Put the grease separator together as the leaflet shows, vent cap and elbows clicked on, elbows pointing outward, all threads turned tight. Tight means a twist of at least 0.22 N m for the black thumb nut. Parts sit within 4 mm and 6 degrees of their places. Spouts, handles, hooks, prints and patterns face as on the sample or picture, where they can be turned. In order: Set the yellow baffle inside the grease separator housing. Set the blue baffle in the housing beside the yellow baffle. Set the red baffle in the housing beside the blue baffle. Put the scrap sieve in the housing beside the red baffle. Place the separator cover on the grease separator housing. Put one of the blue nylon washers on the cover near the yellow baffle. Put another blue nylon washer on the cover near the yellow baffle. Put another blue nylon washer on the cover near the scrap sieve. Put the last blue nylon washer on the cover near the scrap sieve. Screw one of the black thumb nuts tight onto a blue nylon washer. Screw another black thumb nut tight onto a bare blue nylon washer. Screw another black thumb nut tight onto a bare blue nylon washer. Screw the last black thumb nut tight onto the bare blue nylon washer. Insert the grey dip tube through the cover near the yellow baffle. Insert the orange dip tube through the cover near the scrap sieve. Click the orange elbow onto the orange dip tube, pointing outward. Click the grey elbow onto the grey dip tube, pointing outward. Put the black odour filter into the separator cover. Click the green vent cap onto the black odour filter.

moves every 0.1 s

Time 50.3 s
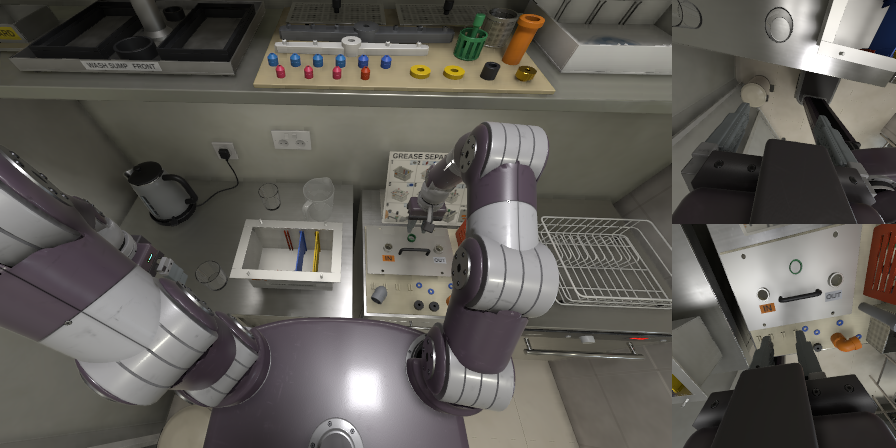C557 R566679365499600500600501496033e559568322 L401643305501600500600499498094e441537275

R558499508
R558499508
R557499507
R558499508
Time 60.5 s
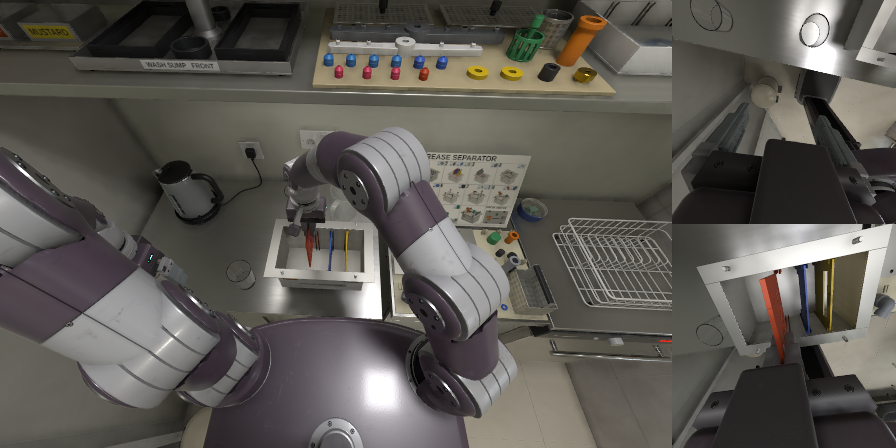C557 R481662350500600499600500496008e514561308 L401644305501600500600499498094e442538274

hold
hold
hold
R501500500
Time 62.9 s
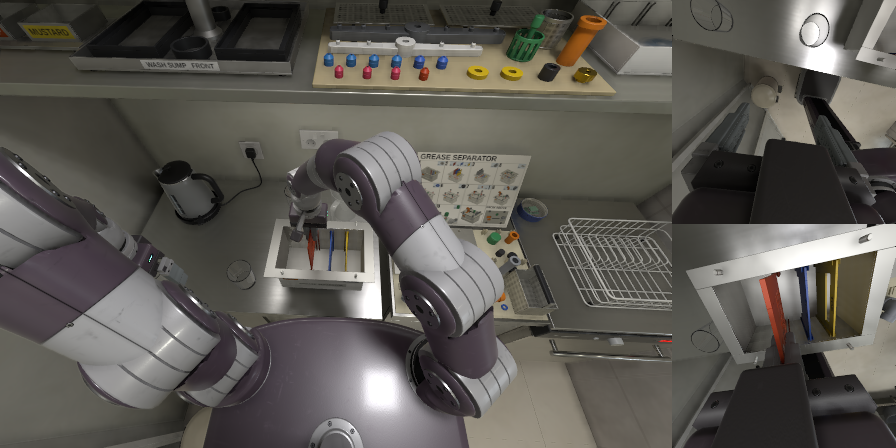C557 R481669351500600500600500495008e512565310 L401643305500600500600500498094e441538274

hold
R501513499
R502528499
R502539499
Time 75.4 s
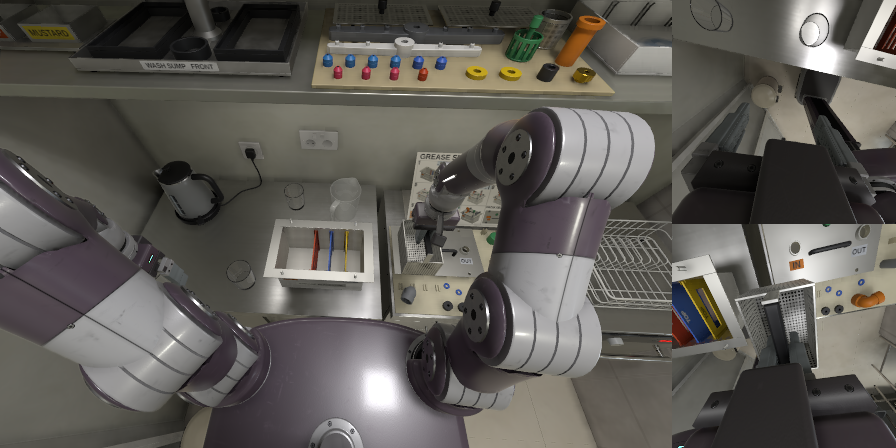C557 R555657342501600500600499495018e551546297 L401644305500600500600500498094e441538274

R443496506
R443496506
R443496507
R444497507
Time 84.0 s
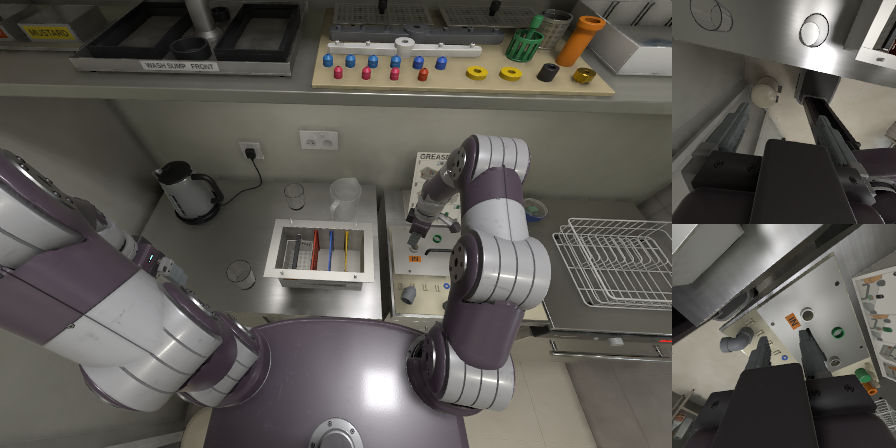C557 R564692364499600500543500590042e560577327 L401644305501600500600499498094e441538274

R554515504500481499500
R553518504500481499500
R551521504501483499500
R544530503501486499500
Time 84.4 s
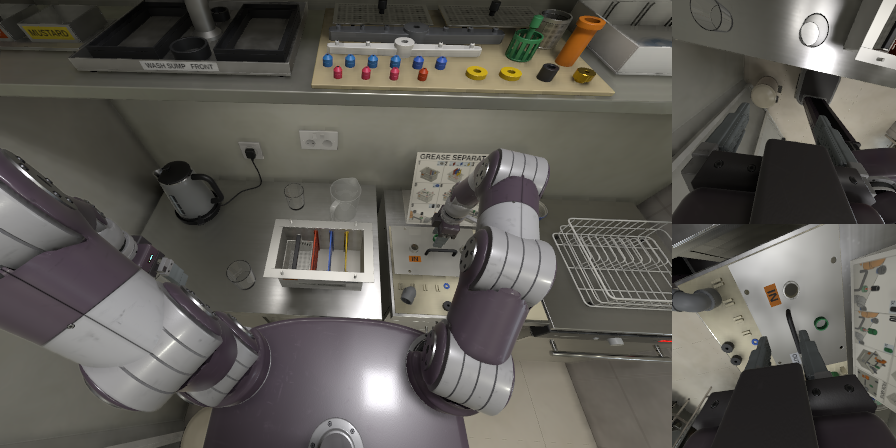C557 R589700366500600499515501599042e574587328 L401644305501600500600499498094e441538274

R534537502501489499500
R519537500500493499500
R507530499
R501517499
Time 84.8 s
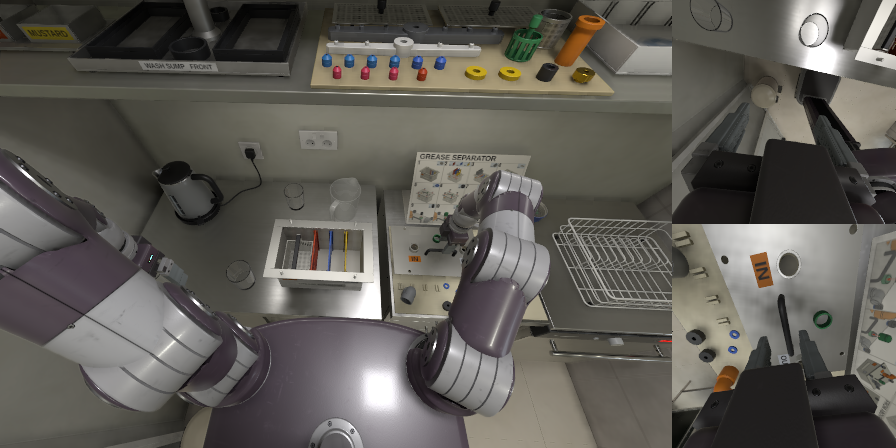C557 R598714367500600499504501600042e580601330 L401643305500600500600500498094e440538274

hold
hold
hold
R500500499
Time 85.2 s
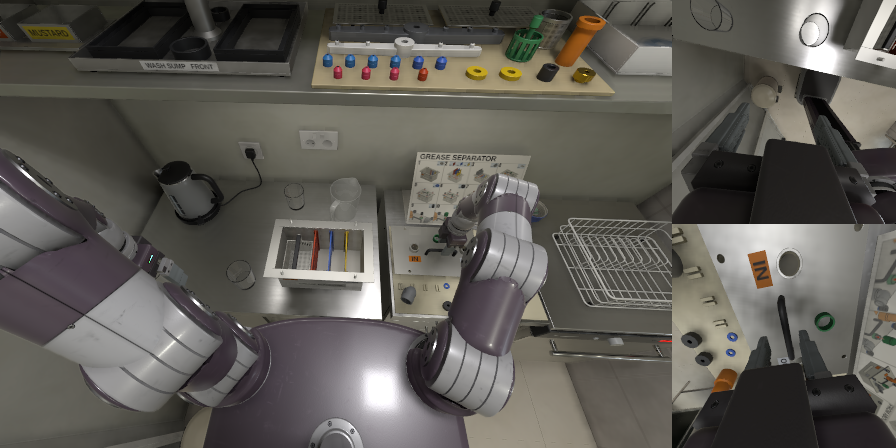C557 R598715367500600499504501600042e580602330 L401644305500600500600500498094e441538274

hold
R499500500
R498500500
hold
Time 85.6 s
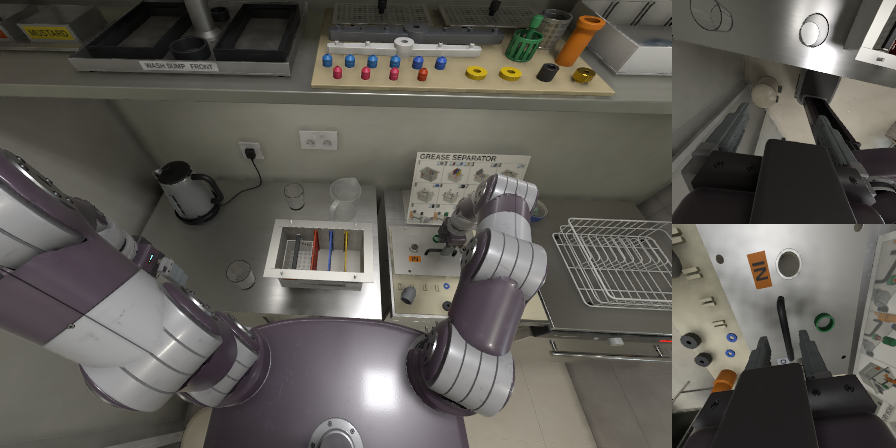C557 R598716367500600499504501600042e580602330 L401644305500600500600500498094e441538274

hold
R500499499
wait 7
R500498499
hold
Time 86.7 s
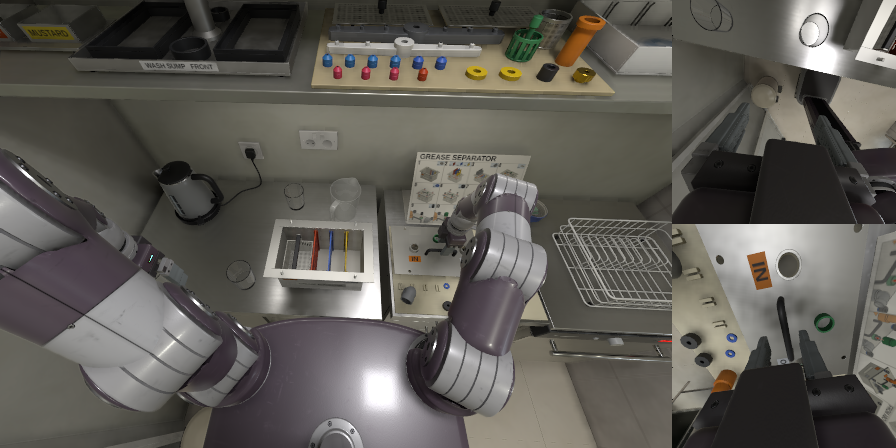C557 R598716367500600500504500600042e580602330 L401644305500600500600500498094e441538274

hold
hold
R499510500501500501500
R499521501
R499527501
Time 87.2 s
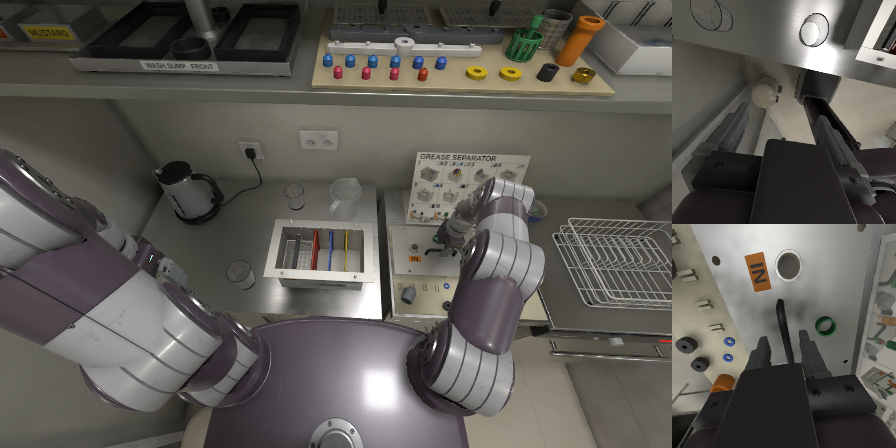C557 R597718368500600500504500600042e580606331 L401644305500600500600500498094e441538274

R500526500
R500522499
R500517498
R500510498
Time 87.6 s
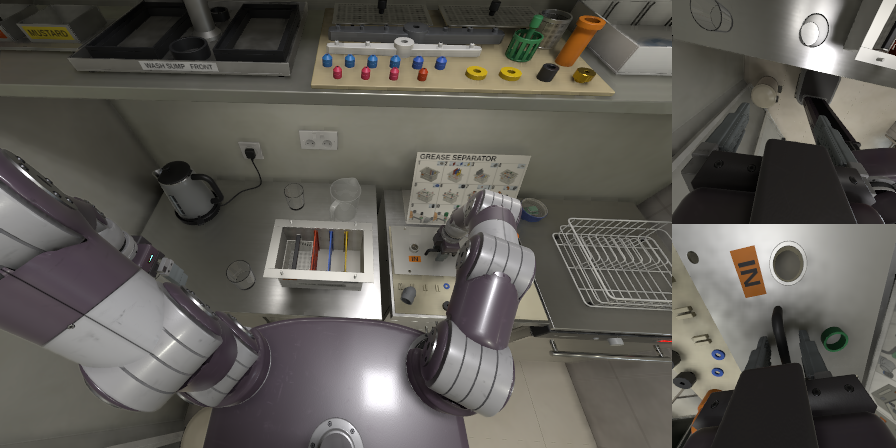C557 R597730368499600500504500600042e580616331 L401644305500600500600500498094e441538274

R500503499
hold
hold
hold
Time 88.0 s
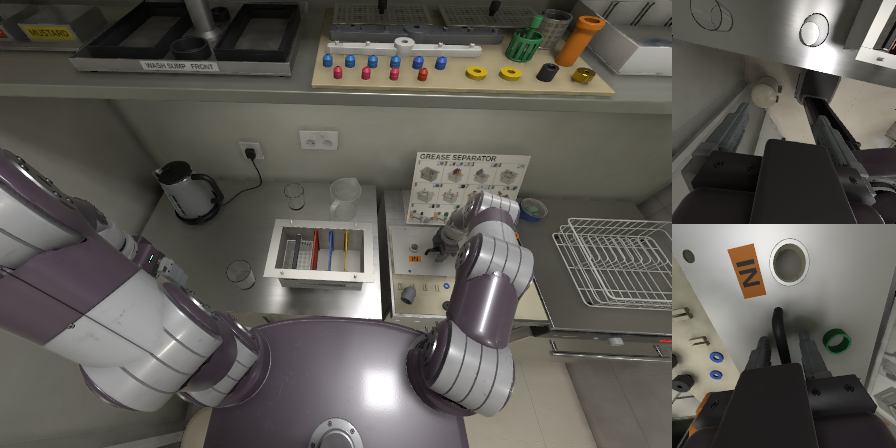C557 R598731368500600500504500600042e581617332 L401644305500600500600500498094e441538274

R500500499500500500460
R500500499500500500460
R499500499500500500470
hold
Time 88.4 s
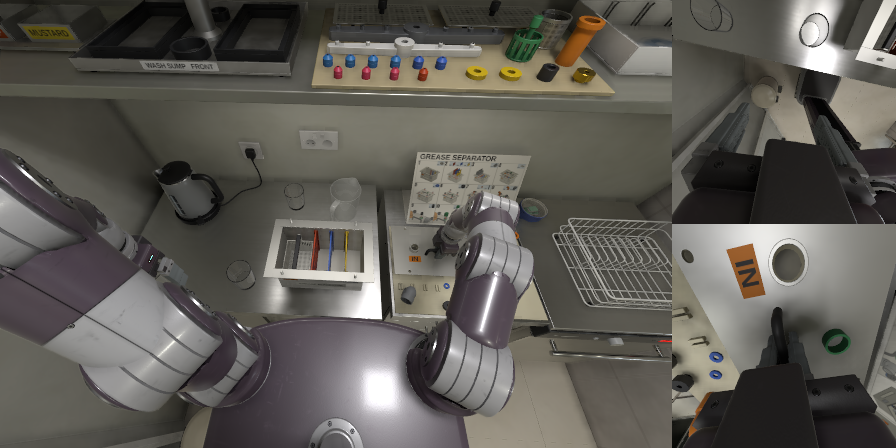C557 R598731368500600500504500600016e581617332 L401644305500600500600500498094e441538274

hold
hold
R500487499
R500473499
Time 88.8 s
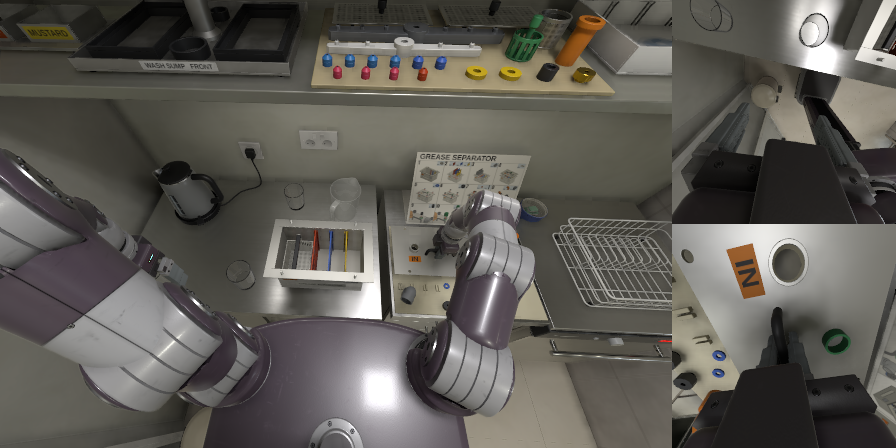C557 R597728368500600500504500600016e580615331 L401644305500600500600500498094e440538274

R501456501
R499445499
R497439500
R492440500
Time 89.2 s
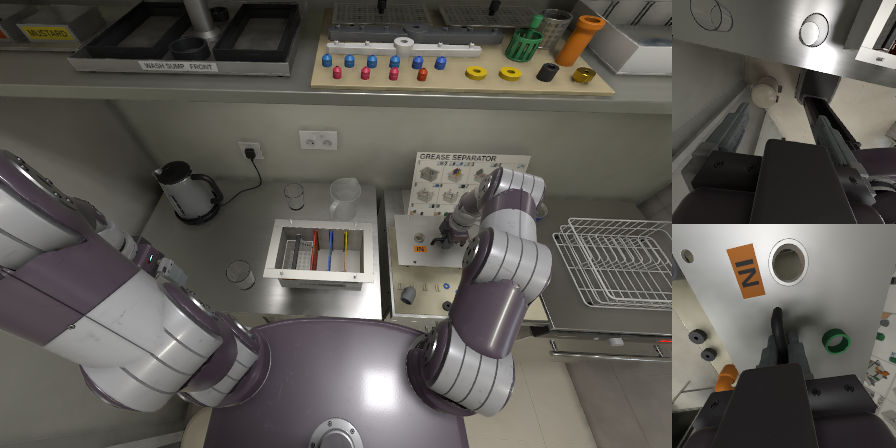C557 R597710368500600500504500600016e579597329 L401643305500600500600500498094e440538274

R482446500
R471451500
R462458500
R456463499
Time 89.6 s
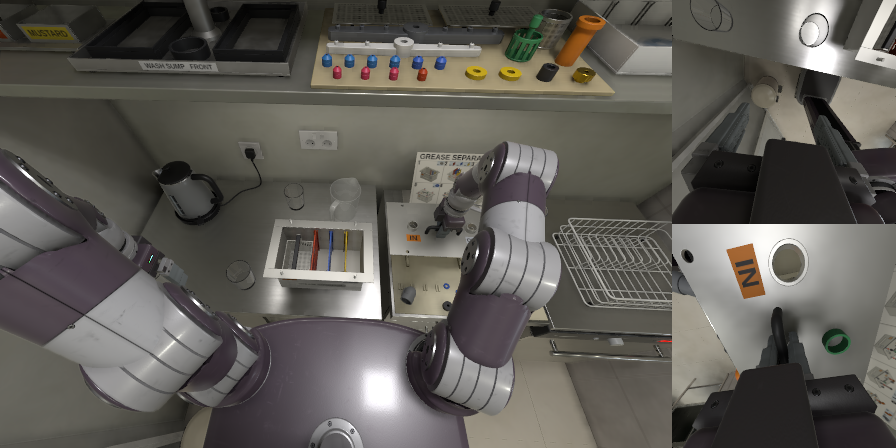C557 R584689367500600500504500600016e571580326 L401644305500600500600500498094e441538274

R452469498
R449472498
R448476498
R447478499
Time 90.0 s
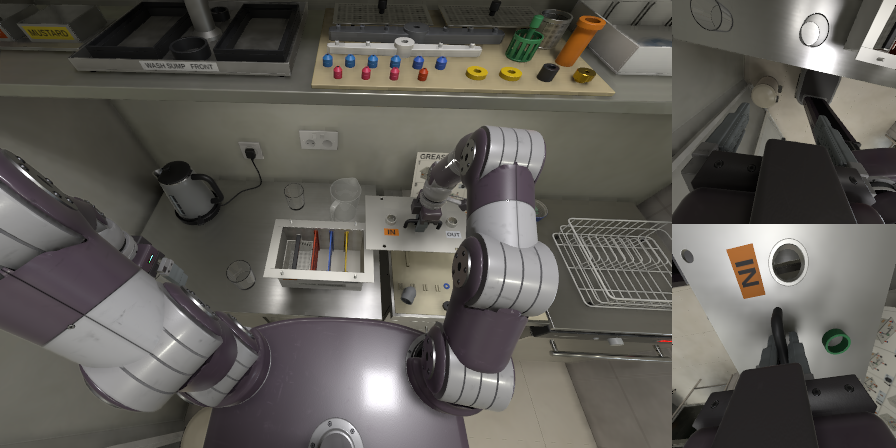C557 R566680367500600500505500600016e558570323 L401644305500600500600500498094e441538274

R447479499
R446479499
R446480499
R446481498
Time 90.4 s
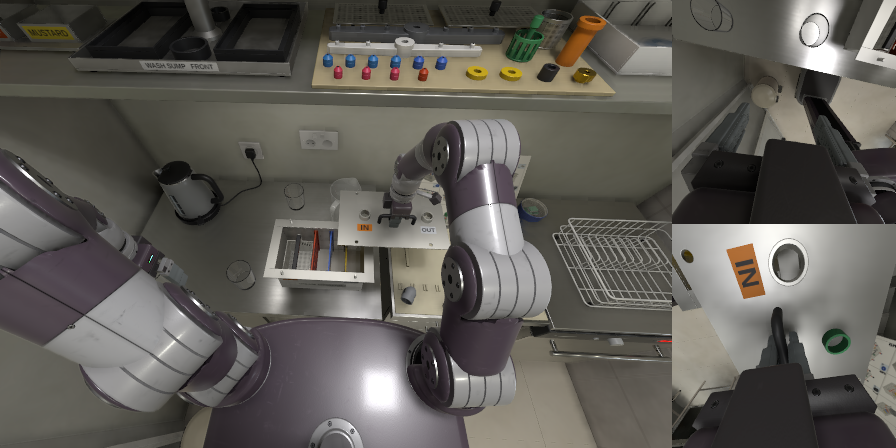C557 R544673366501600500505500600016e545565320 L401644305500600500600500498094e441538274

R446482498
R447486498
R452497499
R462509499
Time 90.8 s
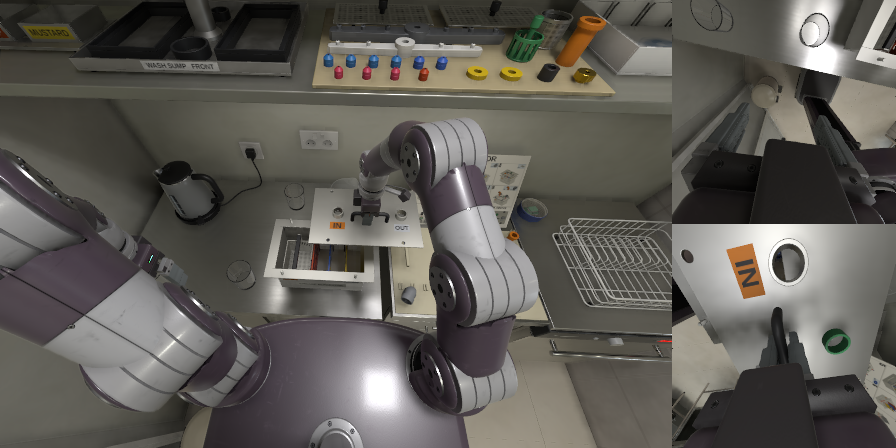C557 R521670366501600500504500600016e534564318 L401644305500600500600500498094e441538274

R477519499
R491521499
R499513499
hold
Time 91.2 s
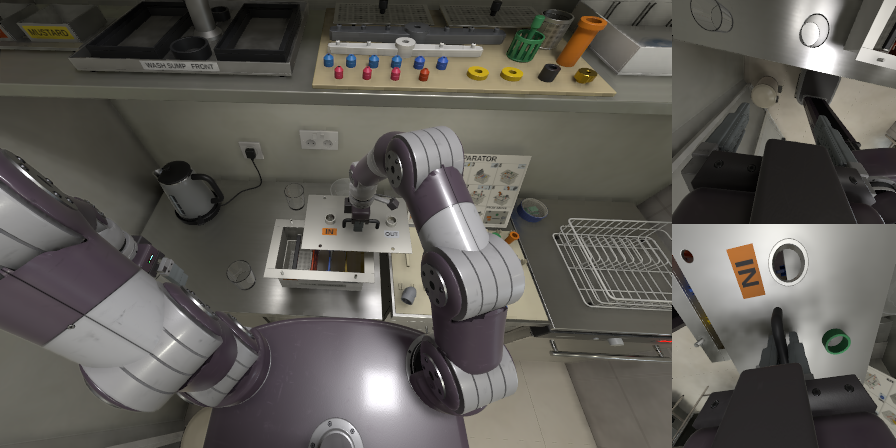C557 R517678366500600499504501600016e530569321 L401644305500600500600500498094e441538274

R501497499
hold
hold
hold
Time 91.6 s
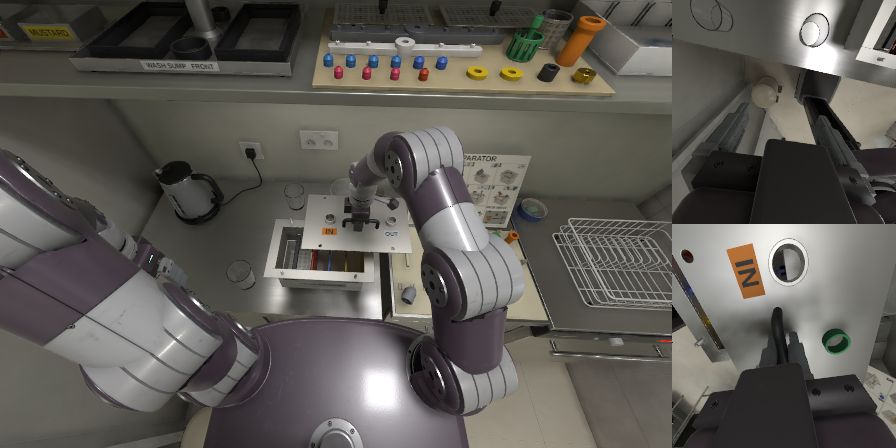C557 R516678366500600500504500600016e530569321 L401644305500600500600500498094e441538274

R501498499501500500500
hold
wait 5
R501497499
hold
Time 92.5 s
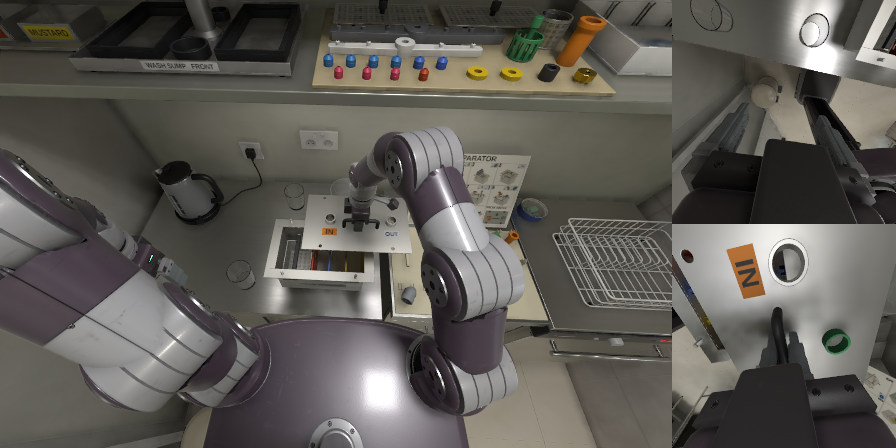C557 R516678366500600500504500600016e530569321 L401644305500600500600500498094e441538274

hold
R491498493
R480498485
R470498478
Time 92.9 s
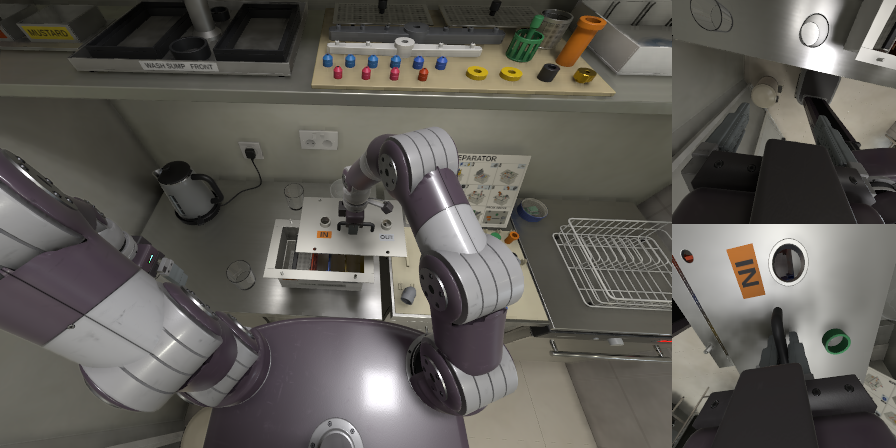C557 R512678363500600500505500600016e527569319 L401644305500600500600500498094e441538274

R463498474
R460499472500500500500
R460500473
R466500476500499500500
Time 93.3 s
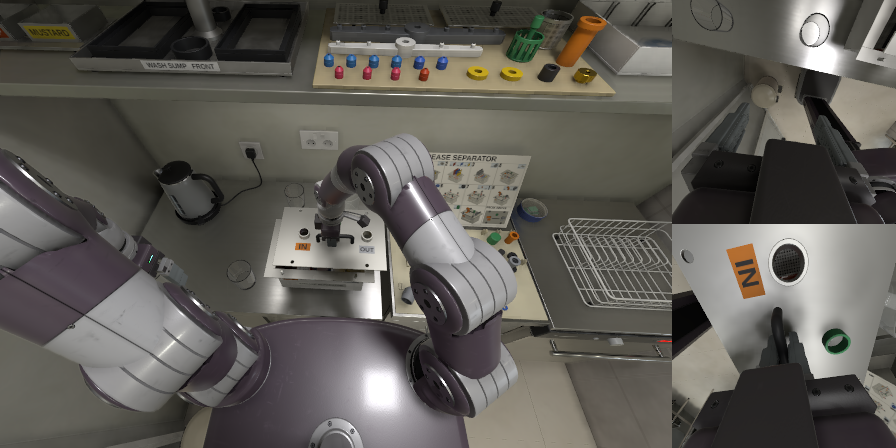C557 R494679351501600501505499600016e518568314 L401644305500600500600500498094e441538274

R474501481500499500500
R486503488
R495506494
R500507498
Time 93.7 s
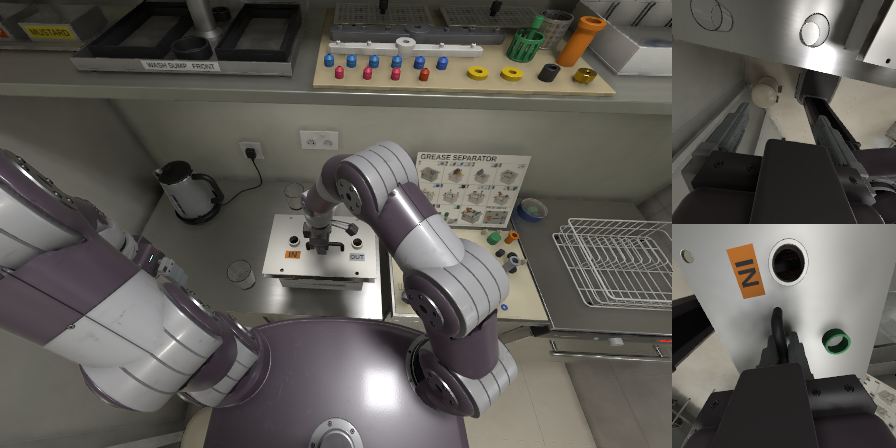C557 R489682347501600500504500600016e513569312 L401644305500600500600500498094e442538274

R501506499
R501502499
R501499499
hold
